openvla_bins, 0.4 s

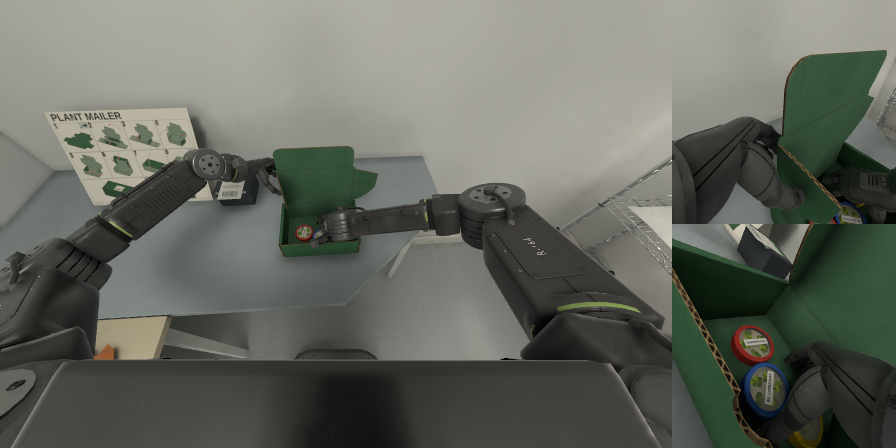R -36 28 734, -1 54 84, -42 -76 49, 81, tips 13 -11 102, 18 89 104, 3 89 105, -10 90 102, -23 88 86. L -147 -113 631, 63 56 55, -25 81 -54, 50, tips 9 -7 104, 17 -70 106, 3 -70 105, -11 -70 102, -23 -73 91. Base. Head 0 56. Camera 638, 0 -56 -83

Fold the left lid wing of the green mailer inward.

128 128 128 128 128 128 255 128 128 128 128 128 128 128 128 128 128 128 128 128 128 128 134 125 130 114 116 93 149 126 124 129 128 129 128 128 129 128 128 132 128 128 133 128 128 128 128 128 128
